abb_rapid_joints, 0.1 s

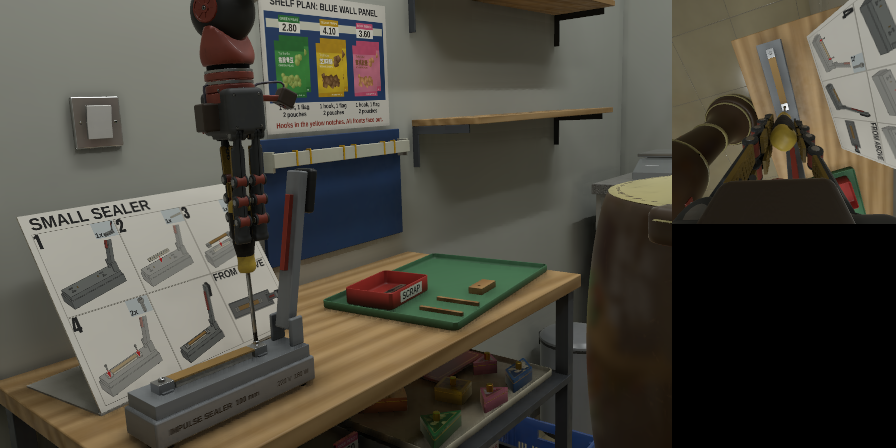R joints -41 24 29 83 0 45 -58, 496 401 243, -1 -1 -100, 99 16 -1, 32. Torso joints 354. Camera -318 636 380, 90 -41 -17, -42 -90 -5
MoveAbsJ [-40.7,24.1,28.8,82.9,-0.2,44.8,-58.2], vmax, fine, tool0;
g_MoveTo 31.6;
Set_torso [353.9];

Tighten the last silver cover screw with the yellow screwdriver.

MoveAbsJ [-40.4,24.0,29.0,83.0,0.4,44.2,-33.0], vmax, fine, tool0;
g_MoveTo 22.5;
